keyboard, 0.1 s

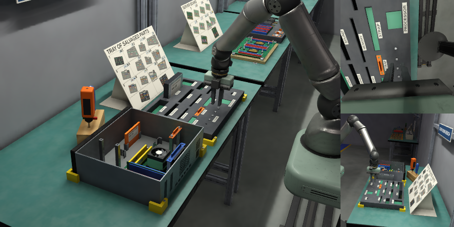R 213 706 1380, 0 100 0, 90 0 -44, 18. Base. Camera 800, 2 49 87, 100 -3 0

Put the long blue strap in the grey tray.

> a10 r6 s21 x1
